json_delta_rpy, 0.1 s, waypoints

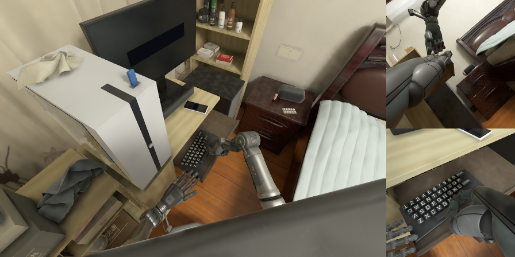R 488 -201 689, -28 48 -83, 93 -7 -35, 0, tips 39 93 112, 33 132 144, 6 48 76, -12 44 70, -26 45 65. L 424 -55 516, 48 -61 -63, -25 60 -76, 35, tips 66 -124 88, 32 -171 115, 5 -182 122, -21 -172 117, -48 -146 102. Head -13 53. Camera 126 -17 1469, 59 -13 -80, -22 -98 0

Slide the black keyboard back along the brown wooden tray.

{"right": {"position": {"x": -32.3, "y": 29.5, "z": 0.8}, "rotation": {"roll": 5.3, "pitch": -1.0, "yaw": -1.5}, "thumb": {"thumb_x": -0.1, "thumb_y": 1.3, "thumb_z": -0.9}, "index": {"index_x": 1.0, "index_y": -1.1, "index_z": 0.2}, "middle": {"middle_x": 0.0, "middle_y": 0.0, "middle_z": -0.1}, "ring": {"ring_x": -0.1, "ring_y": 0.0, "ring_z": -0.1}, "little": {"little_x": 0.4, "little_y": -0.8, "little_z": 1.4}}, "left": {"position": {"x": -35.9, "y": 25.7, "z": 12.6}, "rotation": {"roll": -5.2, "pitch": -4.3, "yaw": -1.9}, "grip": 0.30, "thumb": {"thumb_x": 0.0, "thumb_y": 0.0, "thumb_z": 0.1}, "index": {"index_x": 0.0, "index_y": 0.0, "index_z": -0.1}, "middle": {"middle_x": -0.4, "middle_y": 0.5, "middle_z": 0.5}, "ring": {"ring_x": 0.6, "ring_y": -0.3, "ring_z": 0.2}, "little": {"little_x": -0.7, "little_y": -1.9, "little_z": -2.8}}, "head": {"pan": 0.2, "tilt": 0.0}}
